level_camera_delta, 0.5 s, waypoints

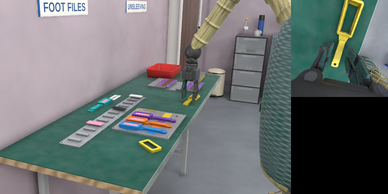R 244 462 1572, 0 100 1, 89 1 -45, 43. Camera 503, 1 29 96, 100 -3 0

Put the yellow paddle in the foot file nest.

R499519500500500500460
